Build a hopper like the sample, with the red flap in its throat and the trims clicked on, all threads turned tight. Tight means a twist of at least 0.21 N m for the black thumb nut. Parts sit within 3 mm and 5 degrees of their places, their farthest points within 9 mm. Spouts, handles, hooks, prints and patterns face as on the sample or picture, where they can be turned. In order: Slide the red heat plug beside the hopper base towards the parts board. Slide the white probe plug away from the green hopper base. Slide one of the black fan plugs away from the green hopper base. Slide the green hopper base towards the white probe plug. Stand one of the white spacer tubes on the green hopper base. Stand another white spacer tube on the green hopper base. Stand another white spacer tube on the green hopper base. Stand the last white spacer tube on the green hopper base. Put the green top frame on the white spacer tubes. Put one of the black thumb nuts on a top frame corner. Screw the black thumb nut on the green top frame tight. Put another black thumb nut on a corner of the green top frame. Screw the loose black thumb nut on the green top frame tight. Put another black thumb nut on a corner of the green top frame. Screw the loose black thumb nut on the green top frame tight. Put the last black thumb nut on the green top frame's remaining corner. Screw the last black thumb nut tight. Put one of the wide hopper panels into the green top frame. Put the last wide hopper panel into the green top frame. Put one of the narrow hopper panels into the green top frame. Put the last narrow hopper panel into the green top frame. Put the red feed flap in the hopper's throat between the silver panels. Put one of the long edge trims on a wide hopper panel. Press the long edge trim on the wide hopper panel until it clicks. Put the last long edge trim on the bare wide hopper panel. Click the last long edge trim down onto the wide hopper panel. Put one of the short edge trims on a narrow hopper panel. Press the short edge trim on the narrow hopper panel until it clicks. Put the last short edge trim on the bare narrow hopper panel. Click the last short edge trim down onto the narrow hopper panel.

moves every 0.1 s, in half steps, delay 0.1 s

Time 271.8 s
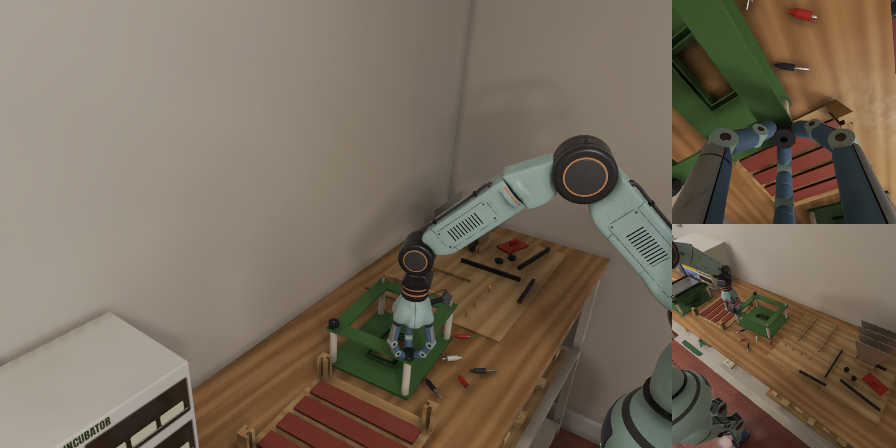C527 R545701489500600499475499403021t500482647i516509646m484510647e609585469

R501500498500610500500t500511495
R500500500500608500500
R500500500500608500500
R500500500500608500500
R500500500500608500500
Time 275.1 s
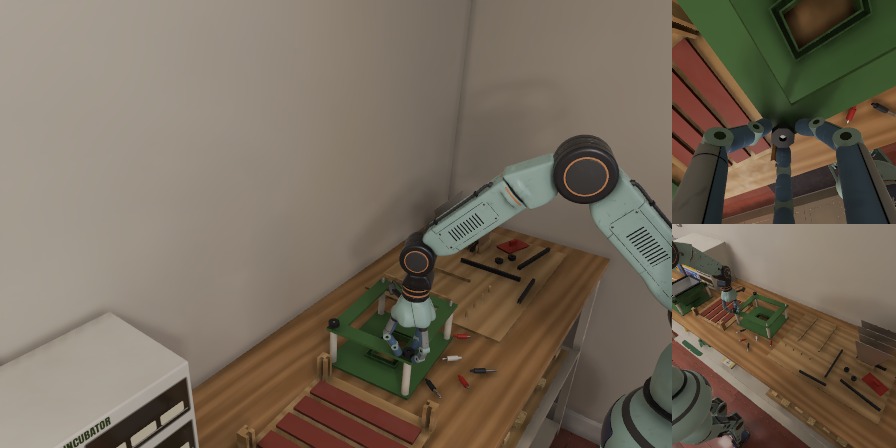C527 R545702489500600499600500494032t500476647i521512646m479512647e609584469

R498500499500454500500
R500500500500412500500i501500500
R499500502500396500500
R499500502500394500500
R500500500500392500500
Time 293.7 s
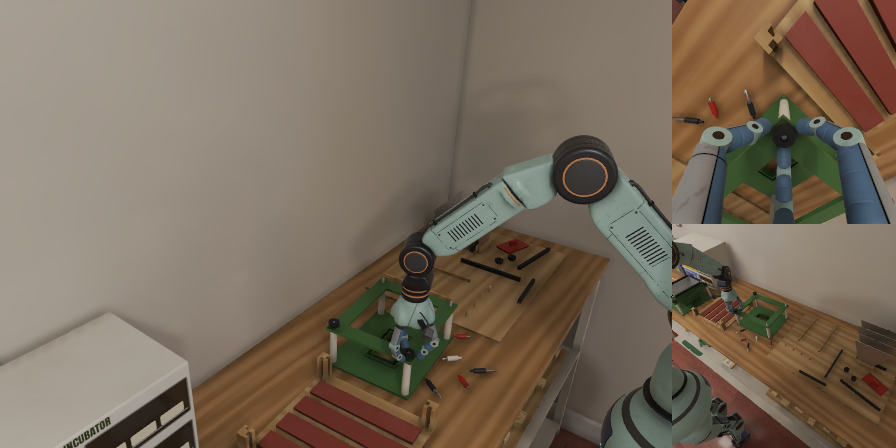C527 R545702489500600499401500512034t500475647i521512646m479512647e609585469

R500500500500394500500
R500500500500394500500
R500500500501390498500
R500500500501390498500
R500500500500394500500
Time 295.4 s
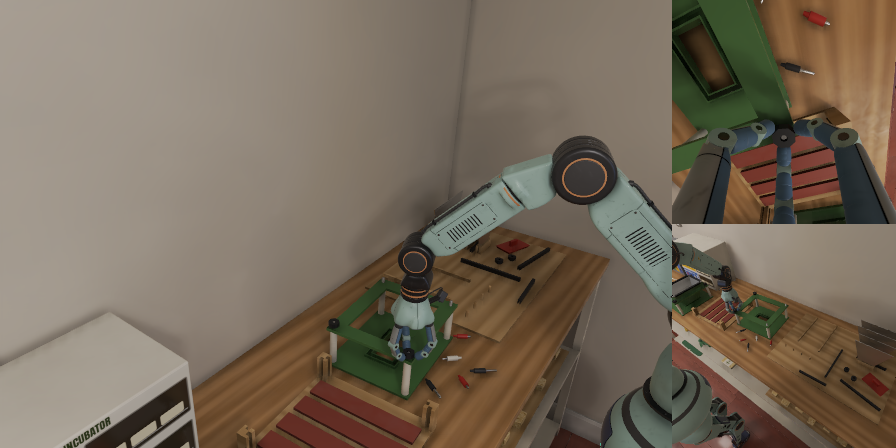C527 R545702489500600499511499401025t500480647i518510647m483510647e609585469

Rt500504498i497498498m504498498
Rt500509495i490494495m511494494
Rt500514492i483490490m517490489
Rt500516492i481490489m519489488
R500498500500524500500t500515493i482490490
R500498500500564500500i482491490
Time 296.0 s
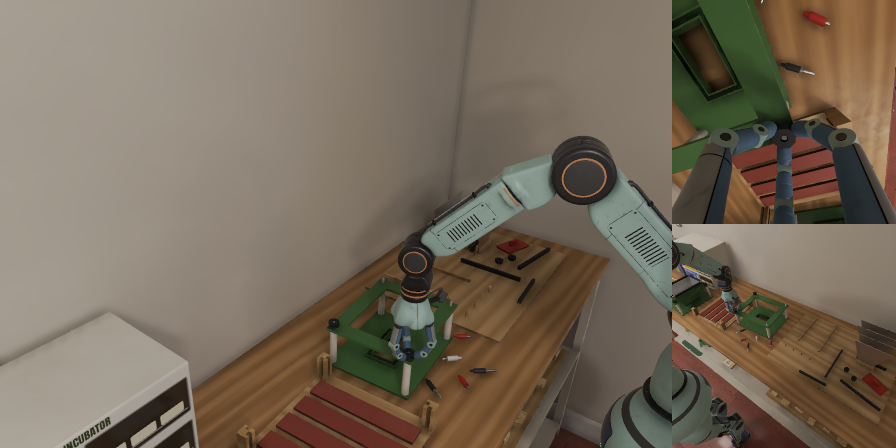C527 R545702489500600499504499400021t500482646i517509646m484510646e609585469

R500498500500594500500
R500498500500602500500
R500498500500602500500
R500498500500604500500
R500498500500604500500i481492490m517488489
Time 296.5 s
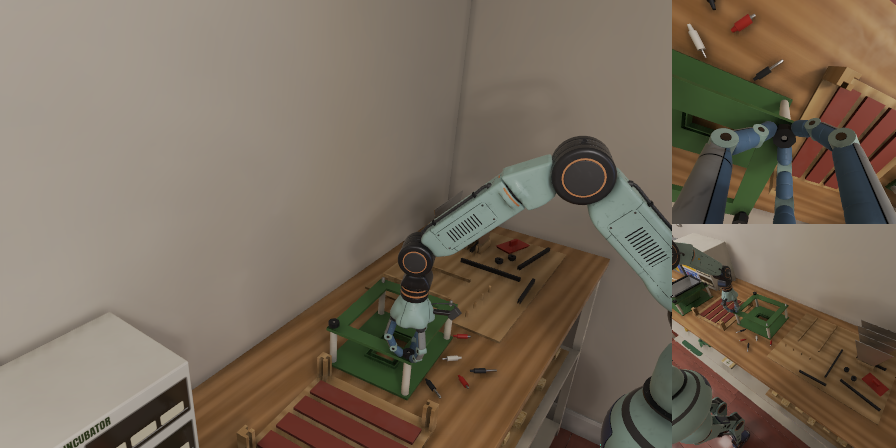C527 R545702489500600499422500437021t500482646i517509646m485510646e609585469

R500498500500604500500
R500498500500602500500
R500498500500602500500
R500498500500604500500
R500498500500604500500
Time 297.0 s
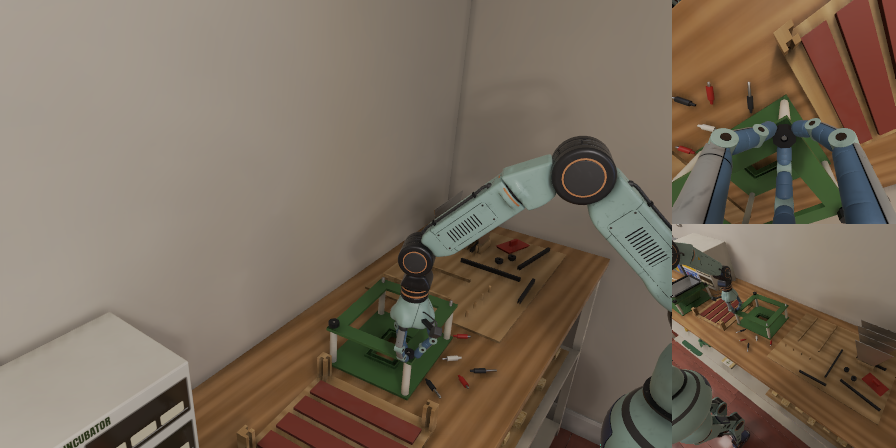C527 R545702489500600499402501520021t500482646i517509646m484509646e609585469

R500498500500604500500
R500498500500602500500
R500498500500604500500
R500498500500604500500i481493490m518488489
R500498500500604500500
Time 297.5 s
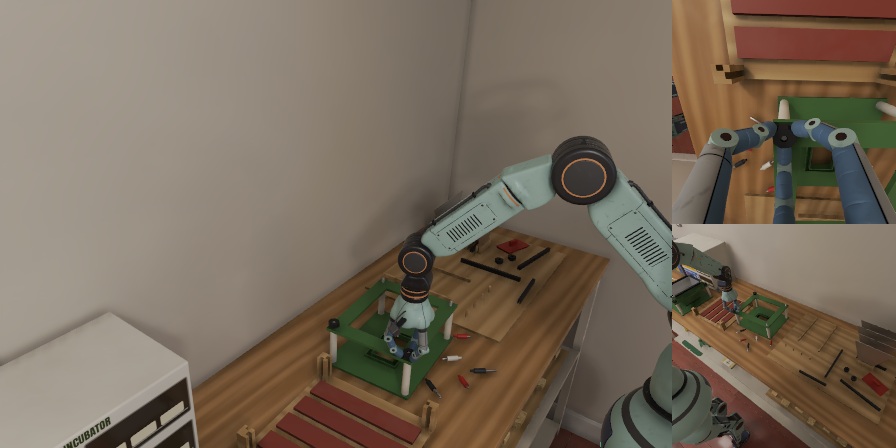C527 R545702489500600499472501596021t500482646i517509646m484510646e609585469

R500498500502604501500
R500498500502592501500i480494490m516486489
R500498500500572500500
R500498500500560500500i478496490m514483490
R500498500500556500500
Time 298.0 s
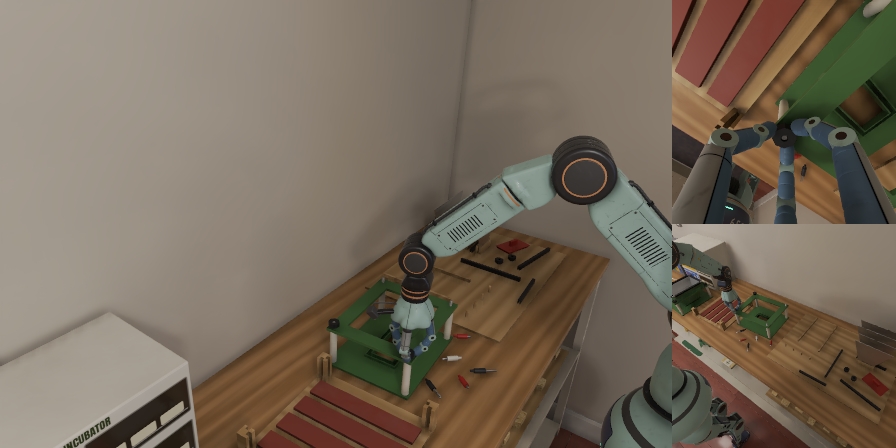C527 R545702489500600499547500588021t500482646i518507646m487512646e609585469

R499498502500544500500
R499498502i478497490m512481490
R499498502500506500500m511480490
hold
Ri477498490m511478490
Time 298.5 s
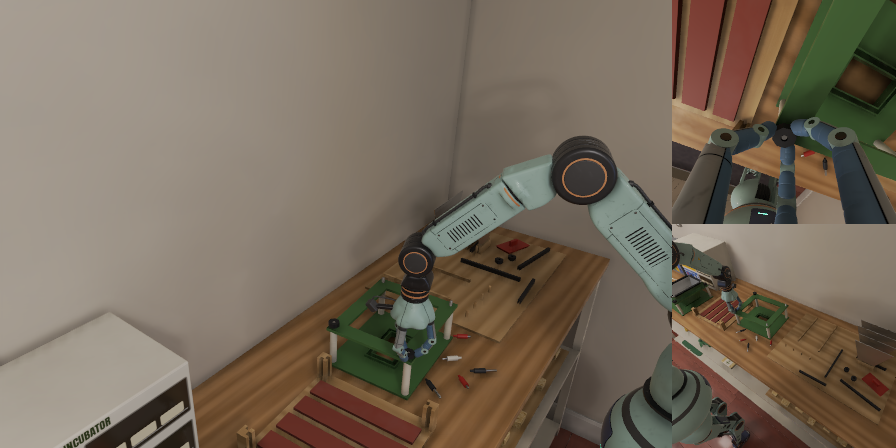C527 R545702489500600499563501577021t500482646i518507646m487513646e609585469

R500498500500516500500
R500498500500542500500t501515493i477499490m510477489
R500498500500558500500
R499498502500560500500
R499498502500546500500
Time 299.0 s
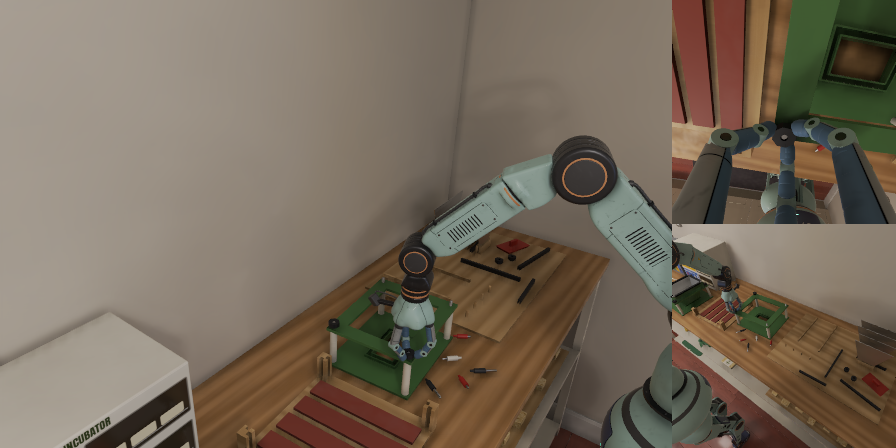C527 R545702489500600499587500550021t500481647i517508646m487513646e609585469

hold
Rt501516492i478500490m509476488
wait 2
Rt500508497i490498496m506489495
Rt500501500i500499500m500500501
Rt500498500i502501500m498501500
R499500502t500496500i503503500m496501500
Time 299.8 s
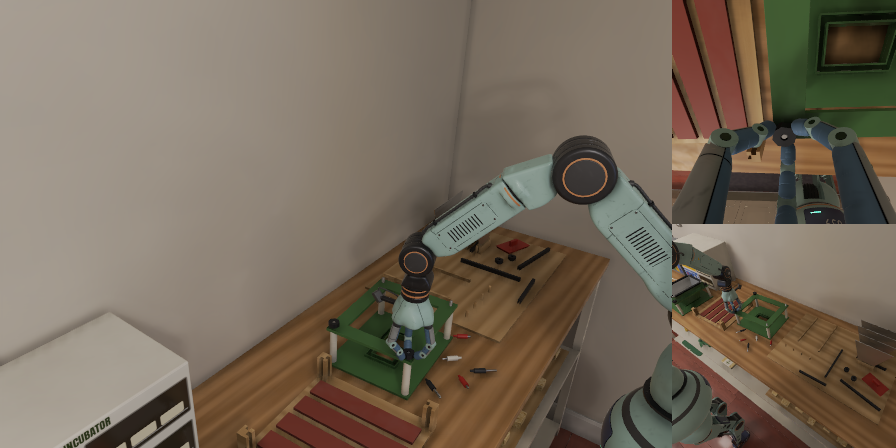C527 R545702489500600499591500542024t500480647i519507646m487515647e609585469

Rt500493499i506505500m492501499
Ri504504500m491500499
Ri502503500m493499500
Rt500499500m497499501
R500490500m499499501
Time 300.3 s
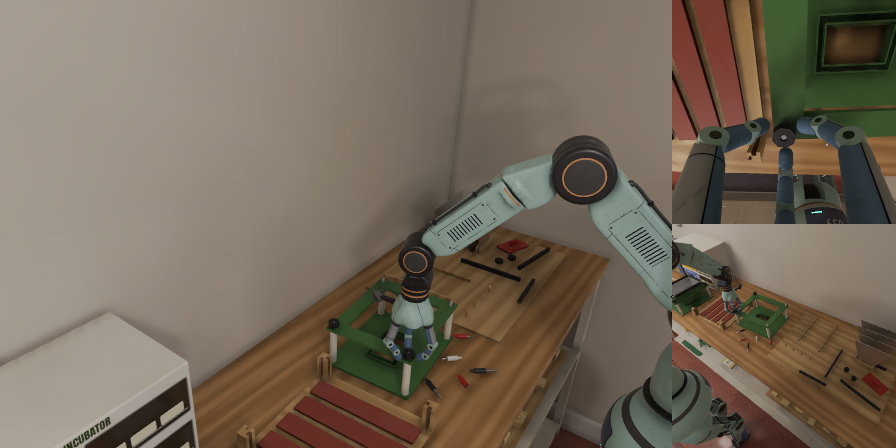C527 R545702489500600499591500542038t500473646i523513646m477515646e609585469

R500470500
R500446500
R500428500
R500414500
R500400500
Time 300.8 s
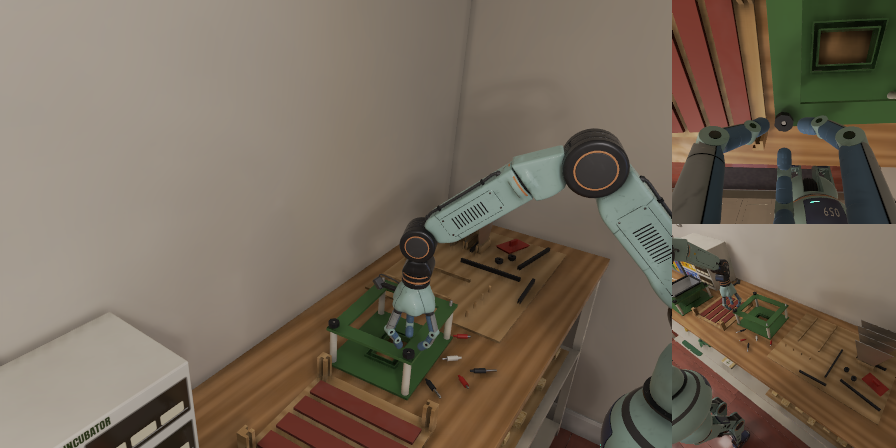C527 R545689489500600499591501542038t500473647i523513646m477514647e615579467

R509404513500490500500
R522428537502472501500
R535462560503456499500
R544502573501444498500
R548526579501438498500
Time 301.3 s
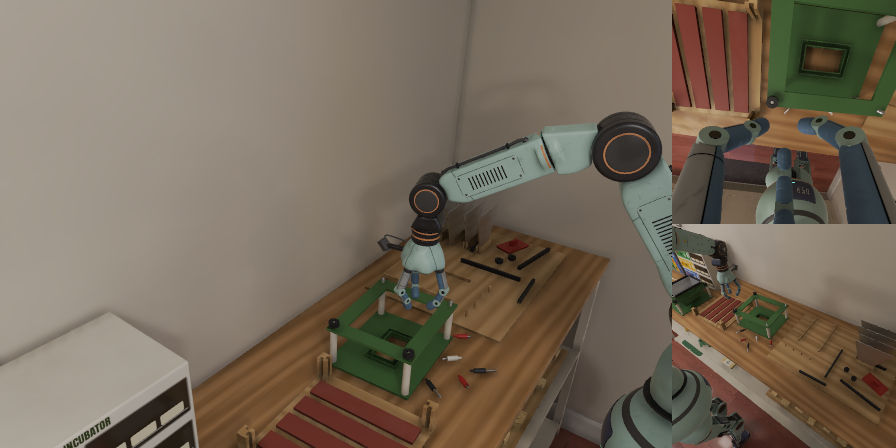C527 R550671496499600500581501559038t500473647i523513646m477514647e624573467

R548530579503438499500
R550530580503436499500
R548532579503436499500
R548532579504436500500
R548532579504436500500
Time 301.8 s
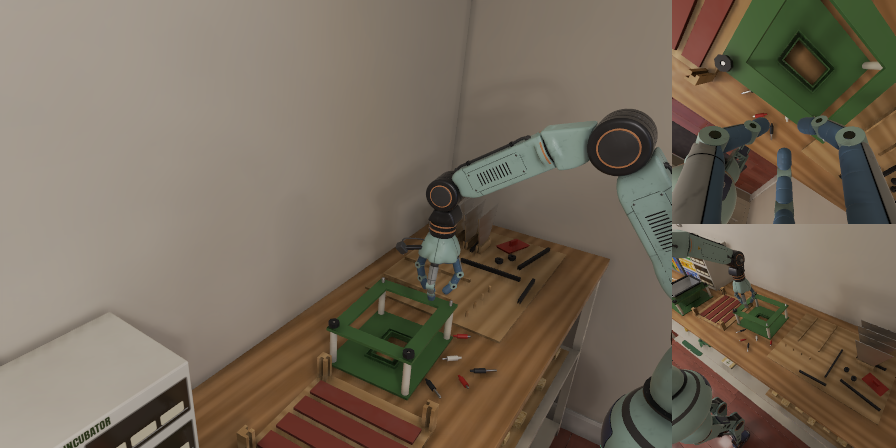C527 R564679520499600501528499596038t500473647i523513646m477514647e627575478

R548530579503438499500
R548530579503438499500
R550530580504436497500
R550530580504436497500
R548530579505436498500
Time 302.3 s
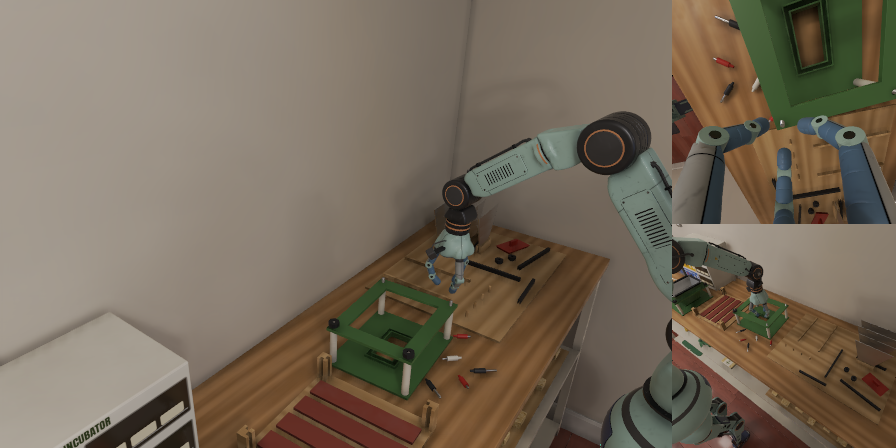C527 R577688542498600502469497595038t500473647i523513646m477514647e629580490

R548530579505436498500
R550532580504436497500
R548532579504436497500
R548532579504436497500
R548530579504436497500
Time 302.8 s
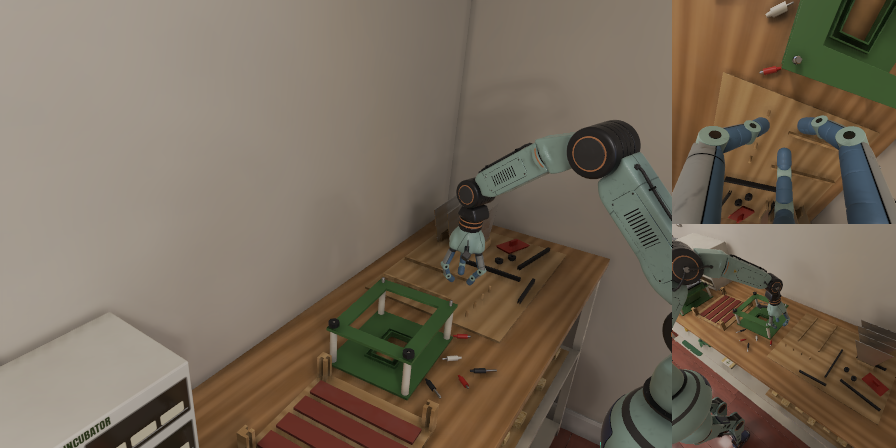C527 R590696564497600504421495561038t500473647i523513646m477514647e632588503

R550530580506436496500
R550530580506438496500
R548530579504438495500
R548532579504436495500
R548532579506436496500
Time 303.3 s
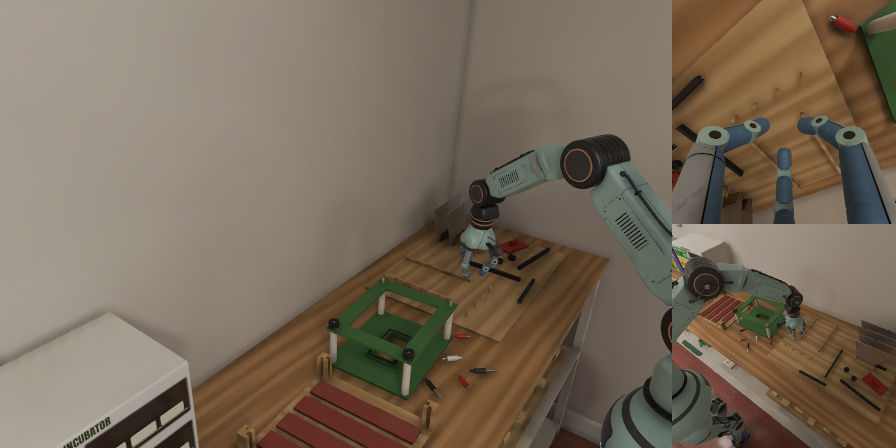C527 R604705587497600506400497505038t500473647i523513646m477514647e637600517

R549530577506436496500
R550530580504436495500
R550532580504438495500
R547532577504440495500
R545530576506440496500
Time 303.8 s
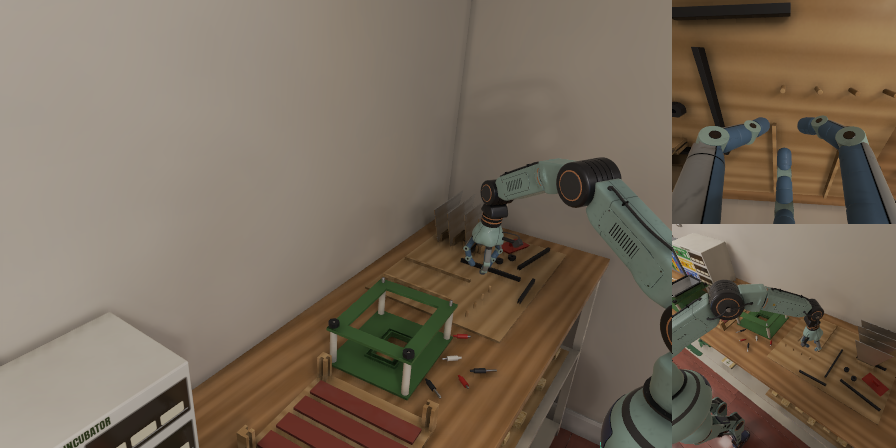C527 R617713609496600507415500448038t500473647i523513646m477514647e644619529

R539524566506448496500
R530518548504462497500
R517512529504476497500
R507506512503490499500
hold
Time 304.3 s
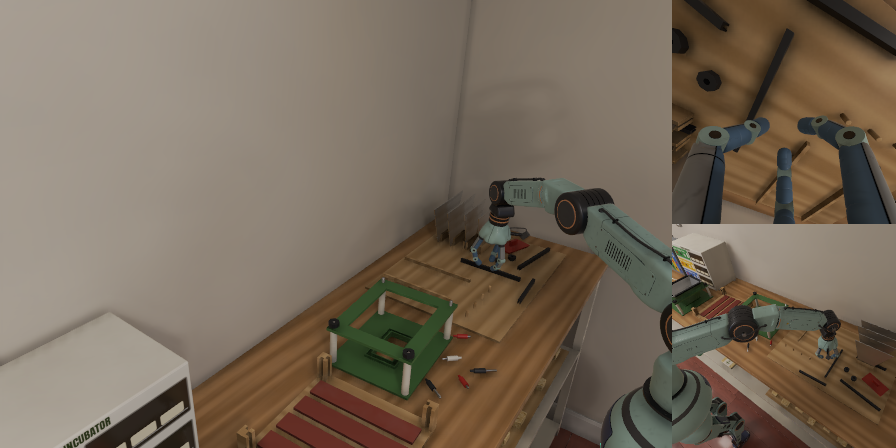C527 R625718622495600509440504420038t500473647i523513646m477514647e648635535

hold
hold
hold
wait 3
B500498500
B500493500
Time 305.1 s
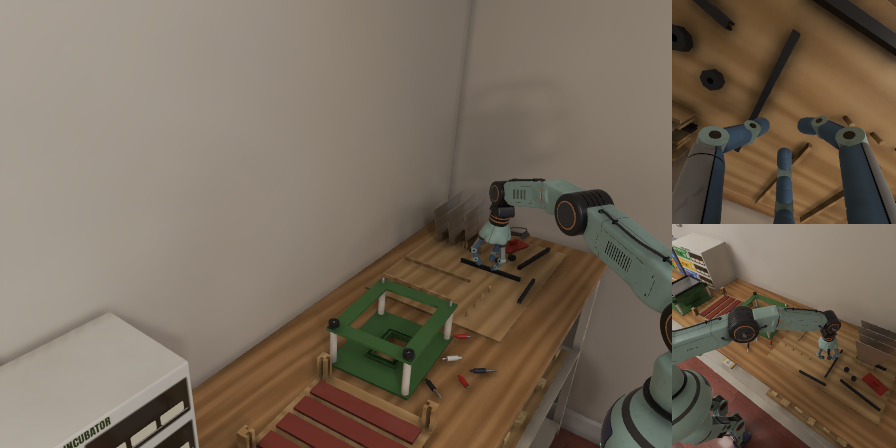C527 R625718622495599509439504421038t500473647i523513646m477514647e648635535

R499502502 B500486500
B500479500
B500473500
B500470500
B500468500
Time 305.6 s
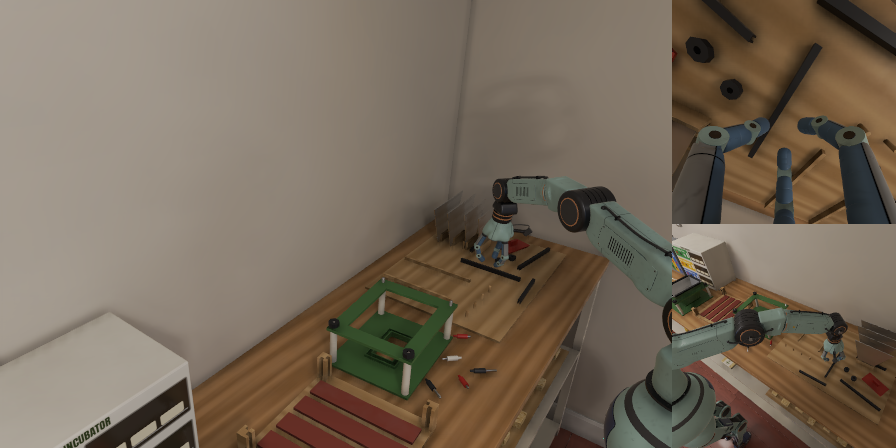C527 R631719631495599509439504421038t500473647i523513646m477514647e655635545

B500468501
B500471501
B500475500
B500481500
R499498497 B500488500
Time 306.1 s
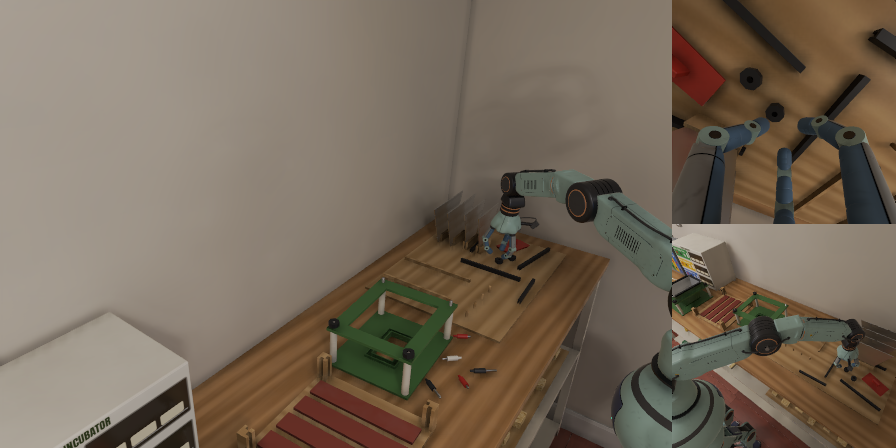C527 R640719643495599509440504420038t500473647i523513646m477514647e664635557

hold
hold
hold
hold
hold
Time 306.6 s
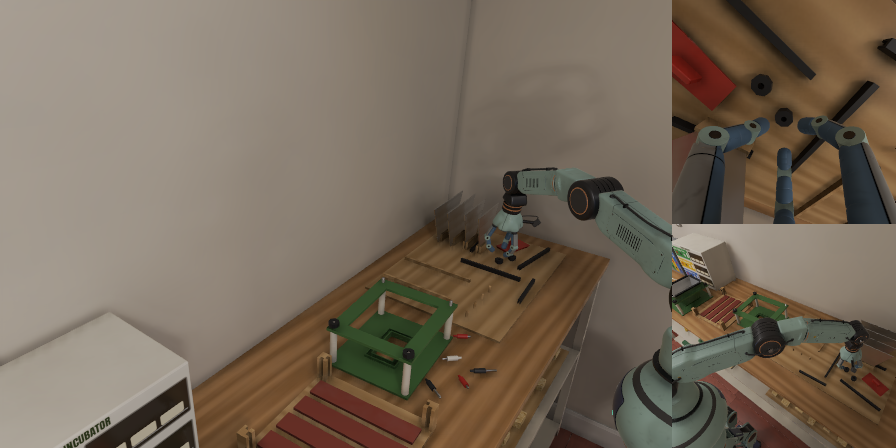C527 R641718644495599509440504420038t500473647i523513646m477514647e665635557

hold
hold
hold
hold
hold
hold
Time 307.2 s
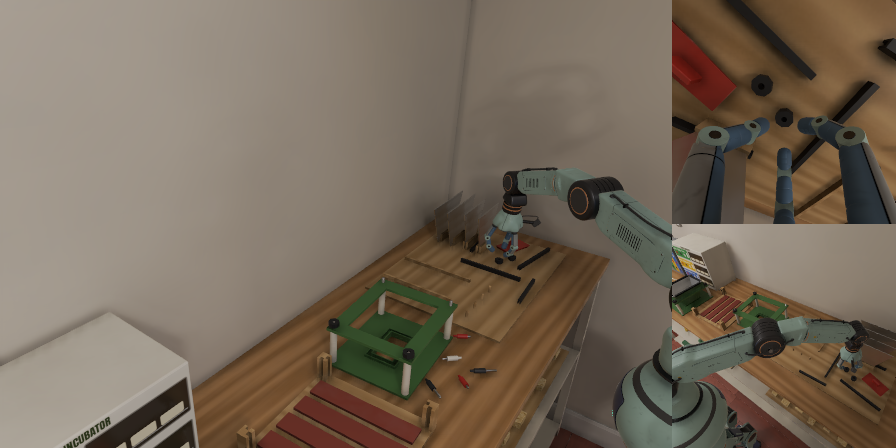C527 R641719645495599509440504420038t500473647i523513646m477514647e665635557

hold
R502516501
R501530503
R501534503
R501530503
R502528501
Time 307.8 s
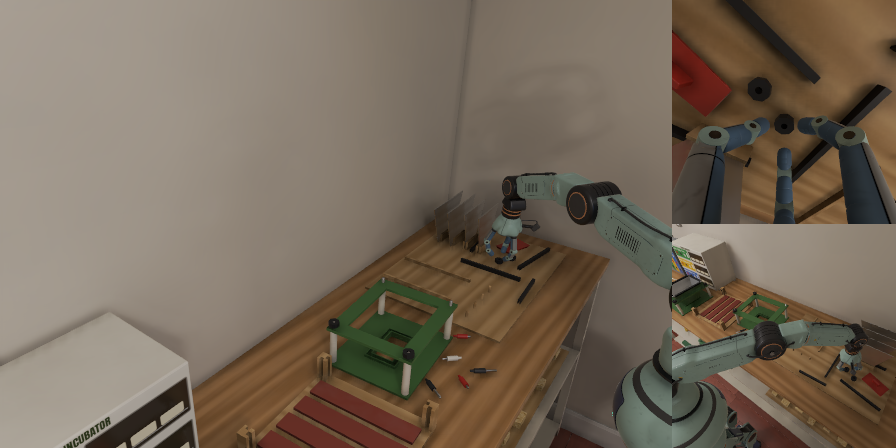C527 R641724645495599509440504420038t500473647i523513646m477514647e665641558

R500524500
R500516500
hold
hold
Rt500505500i496498501m504497500
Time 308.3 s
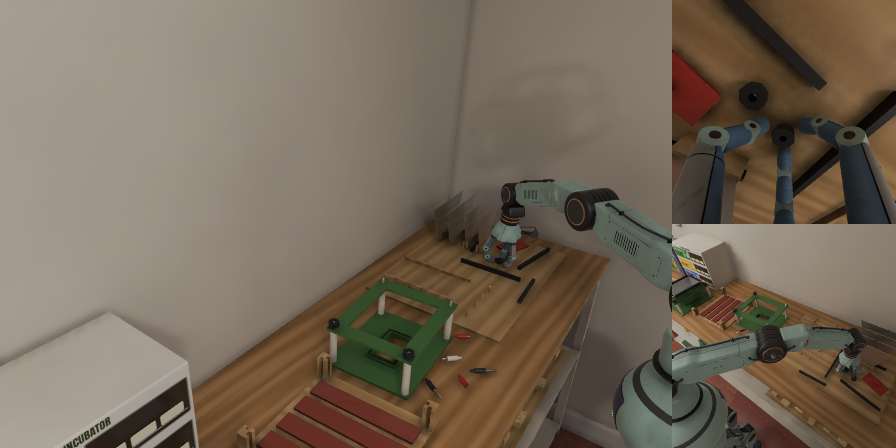C527 R642729645495599509440504420038t500473647i523513646m477514647e665643558

hold
Rt500505500i496498500m505497500
Rt500505500i495497500m505497500
Rt500505500i495497500m505497500
Rt500505500i495497500m505497500
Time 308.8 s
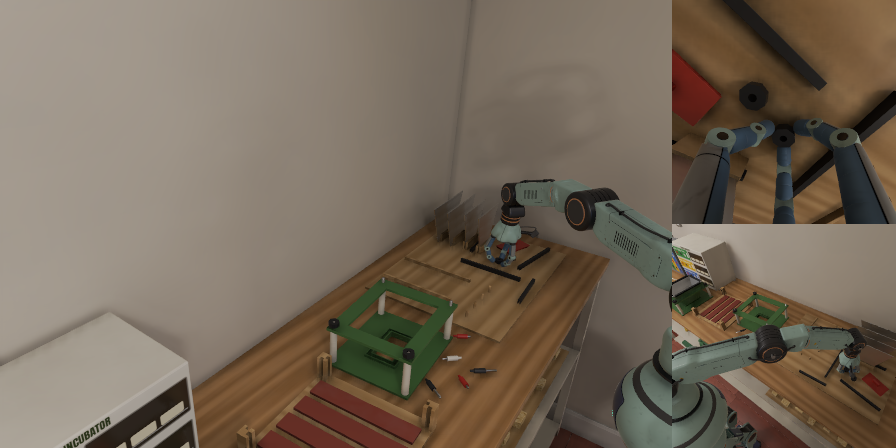C527 R642729645495599509440504420025t500480647i518510647m482510647e665643558

Rt500502499i496498498m504498498
Rt500506497i491495495m509495495
Rt500510495i486492492m514492492
Rt500511495m514492492
R500496500
R500482500
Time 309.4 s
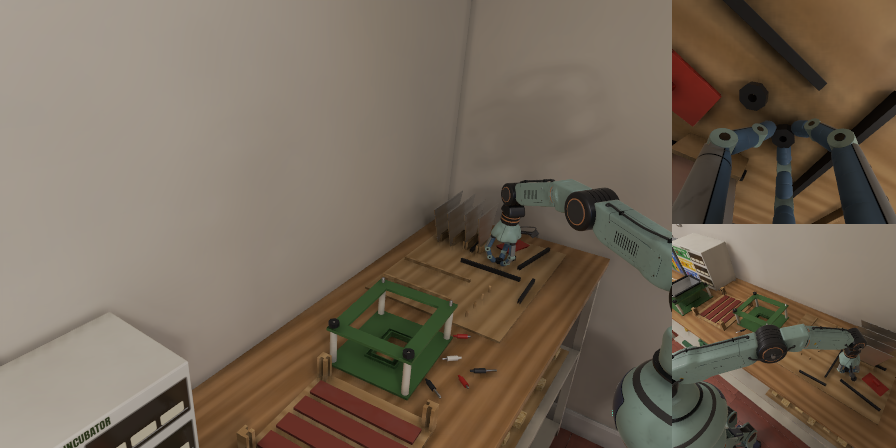C527 R642729645495599509440504420022t500481646i516509646m484509646e665643558

R498468499
R490462493500496500500
R478464482500492500500
R454468466498484499500
R434472452498476499500
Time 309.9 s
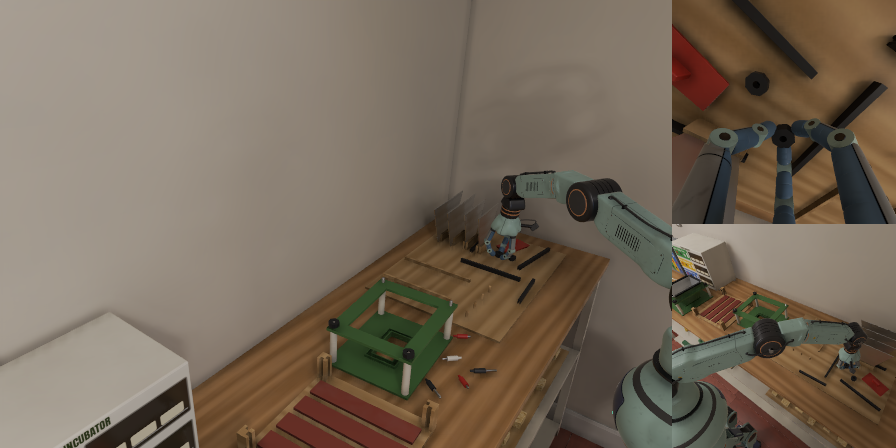C527 R638720643495599509443504418022t500481646i517509646m484509646e662632556

R420472441498472499500
R417470437498472499500
R416470436498470499500
R416470436498470499500
R415470438498470499500
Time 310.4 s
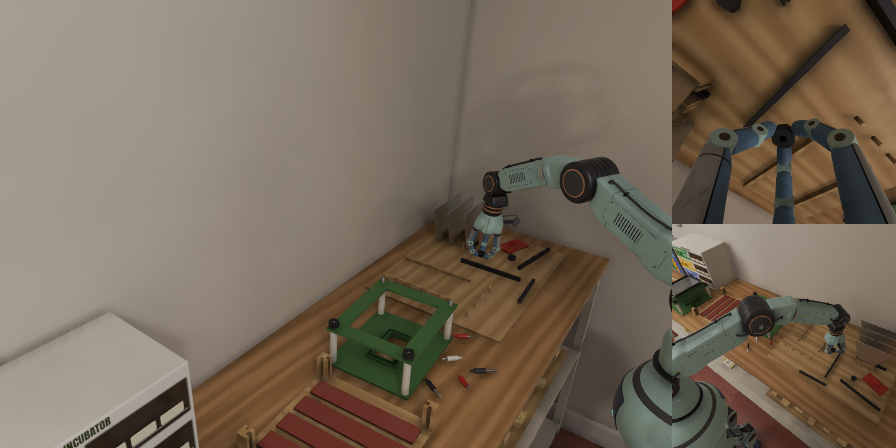C527 R616712626494600507467504406021t500481646i517509646m484509646e651617547

R416470439500470500500
R415468438499470502500
R417470437497472501500
R416472436498470499500
R414470435500470500500
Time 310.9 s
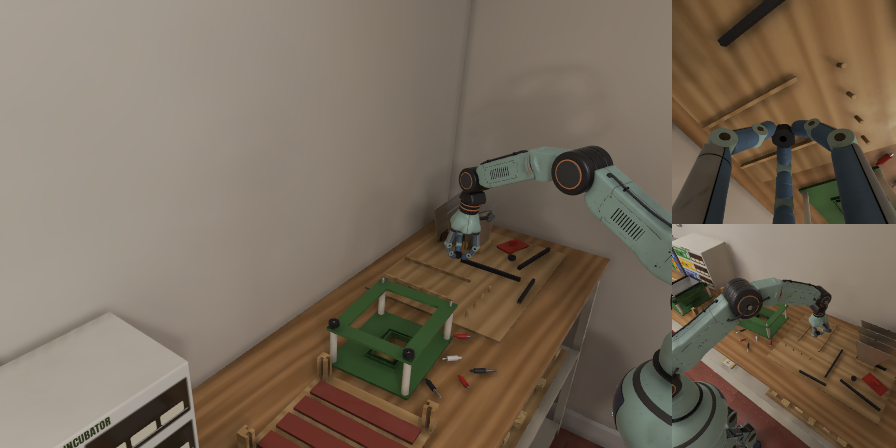C527 R596705610492600504492504400021t500481646i517509646m484509646e642610539

R416470436499472502500i486494493m512491493
R415470438499470502500
R415470438499470502500
R417472437497470501500
R416470436499470502500
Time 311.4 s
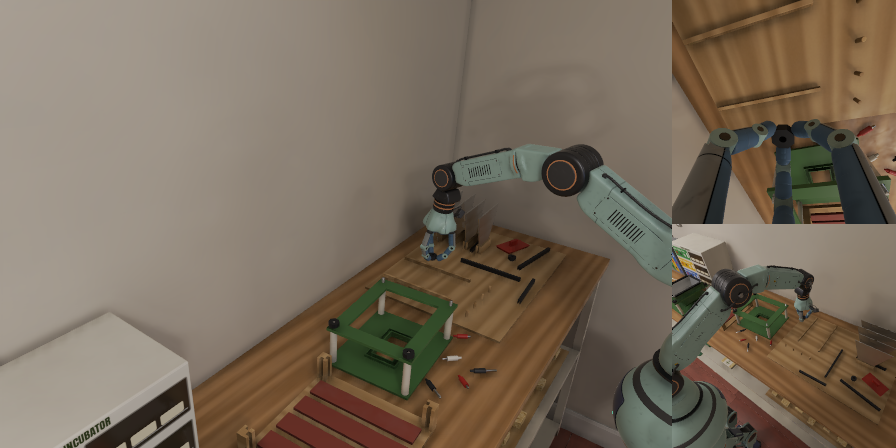C527 R570696590491600502523504403022t500481646i516509646m483509646e631608528

R415470438499470502500i488493494m514493493
R416470439499472502500
R415474438499472502500
R417484443501472503500
R421498452501474503500
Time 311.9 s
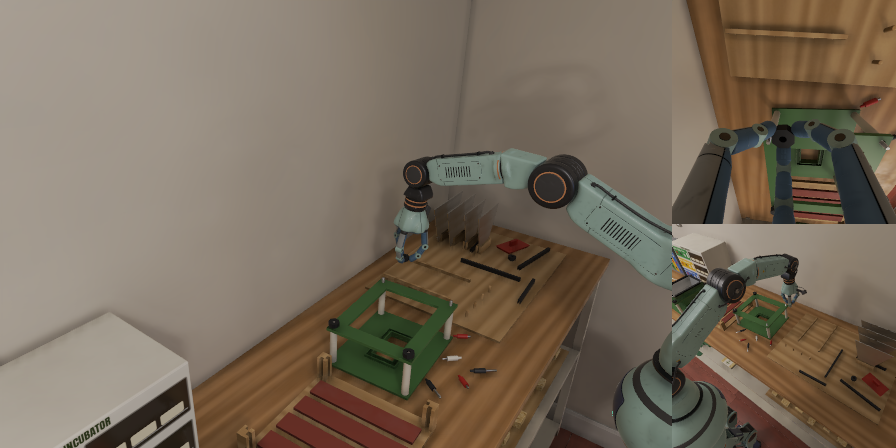C527 R549688575490599499547504412022t500481646i516509646m483509646e622612522

R447520476500484500500
R474536498
R491526505499500502500
hold
hold
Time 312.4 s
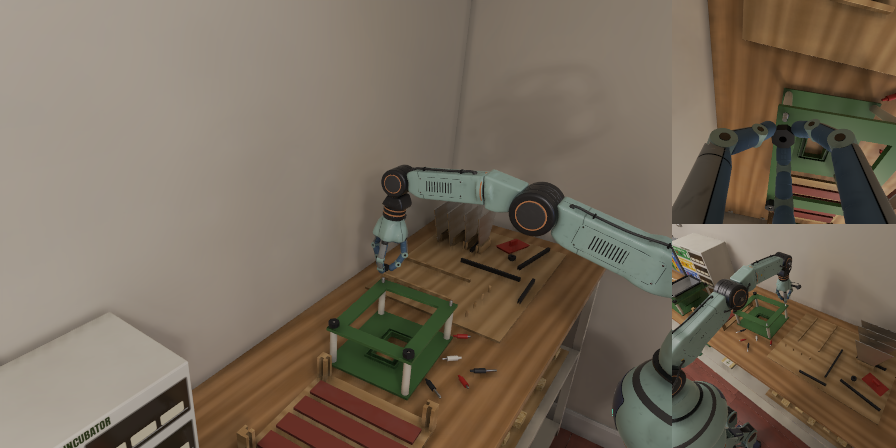C527 R537693569490599498558504418022t500481646i516509646m483509646e614626520

hold
hold
hold
hold
R501510503
R502518505
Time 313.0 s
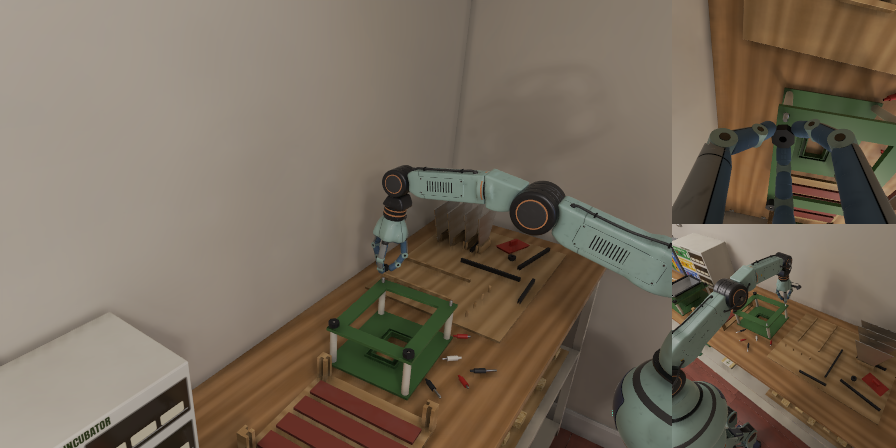C527 R537693569489599498557505418022t500481646i516509646m483509646e614626520

R502520505
R501516503
R501512503
R499510502
R500508500
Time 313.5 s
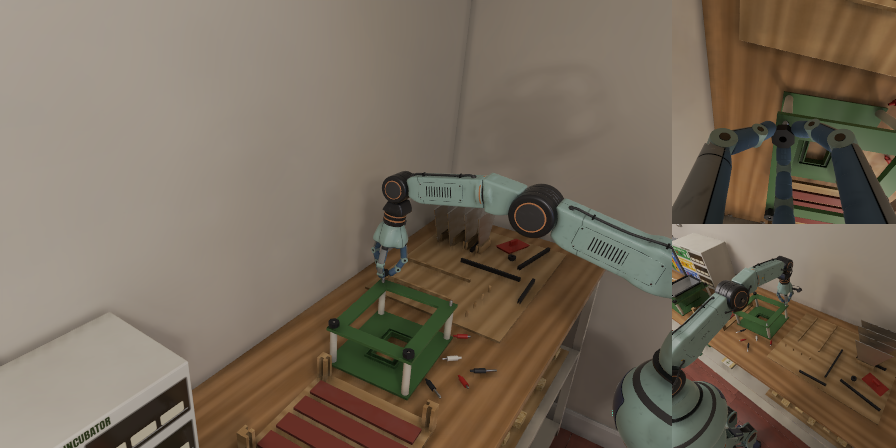C527 R537697570489599498557504418022t500481646i516509646m483509646e614628521

R500506500
R502504501
hold
R499502502
R496502503
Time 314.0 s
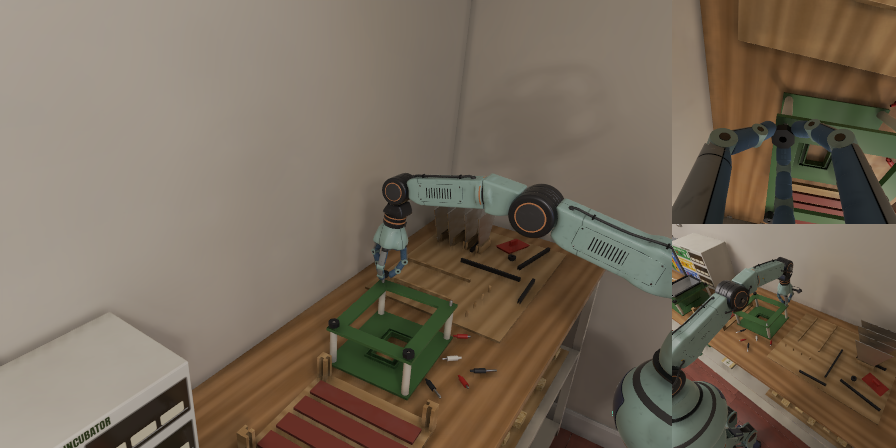C527 R537699570489599498557505418021t500481646i516509646m483509646e614629521

R496502498
R497504496
R500504496
R504504496
R505504498
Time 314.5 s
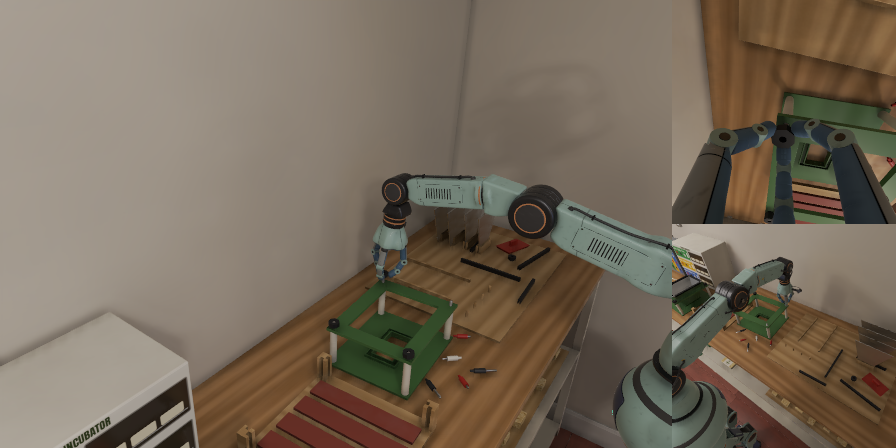C527 R537699569489599498557505418021t500481646i516509646m483509646e614628521

R503500504
R502500505
R501502507t500511495i489492494
R500504504
R499506502
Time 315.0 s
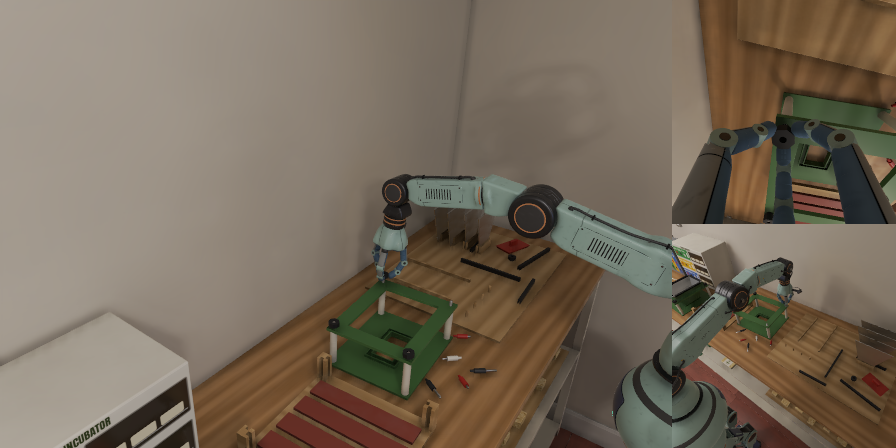C527 R537699569489599498557504418021t500482646i516509646m483510646e614629521

R500508500
R502508501
R501506503
R501504503
hold
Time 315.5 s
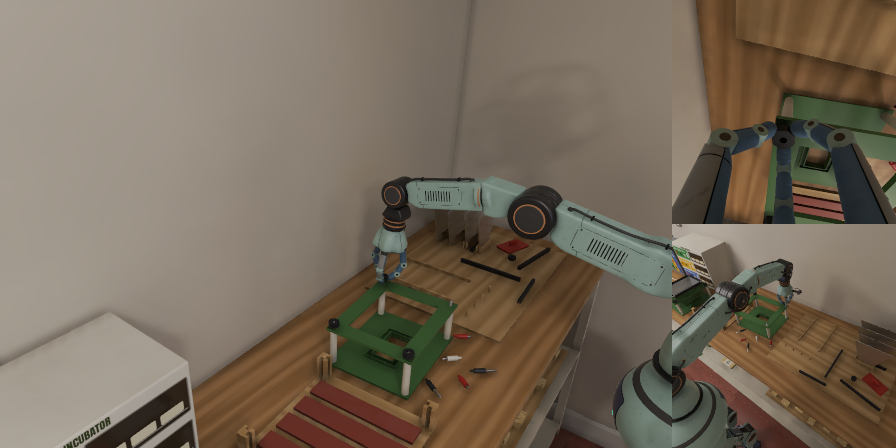C527 R537701569489599498557505418021t500482646i516508646m483510647e614629521

Ri489494494
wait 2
R501502503496544500500
R501502503492590498500i489495495
R501502503489606499500
R501502503489610499500
R501502503487606498500t499508496i487494494m514490492
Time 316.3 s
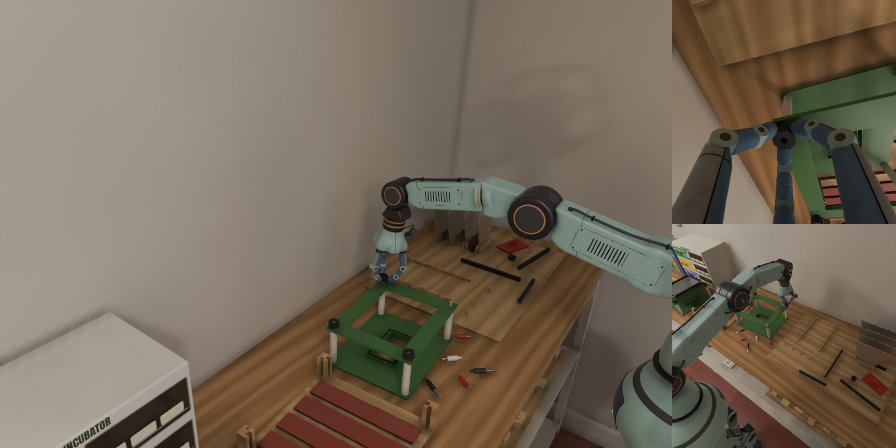C527 R537701569489599498499498400021t500483645i516509646m483511647e614629521

R501502503487608498500
R501502503489610499500
R501500503489610499500
R499500502487606498500
R501502503487606498500t499507497i485495493m514488492
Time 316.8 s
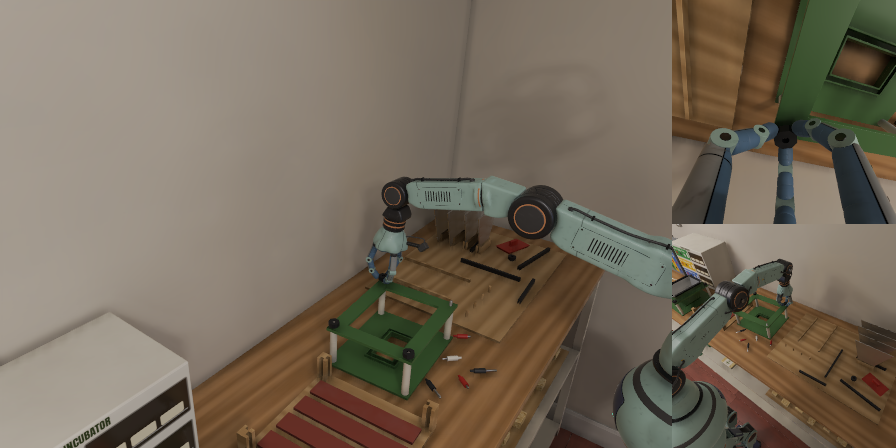C527 R537701569490599498415490448021t500484645i517509647m484512647e614630521

R500500504489608499500
R500500504489608499500
R500500504489610499500
R500500504489610499500
R500500504489610499500
